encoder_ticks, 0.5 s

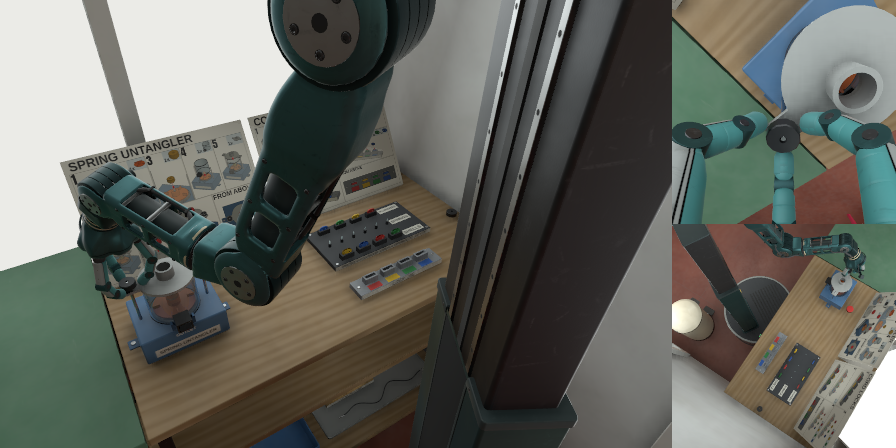R joints 30 16 89 -9 -65 -167, 472 -243 163, 0 -1 -100, -75 66 -1, 33, tips 0 -25 152, 21 12 152, -22 13 152. Torso joints 824. Base. Camera 107 386 759, -3 -80 -60, -100 4 0
2384,2232,3057,1946,1304,143,33,0,-25,152,21,12,152,-22,13,152,824,0,0,2048

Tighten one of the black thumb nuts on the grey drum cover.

2385,2232,3056,1948,1305,144,24,0,-20,152,17,10,152,-18,11,152,824,0,0,2048
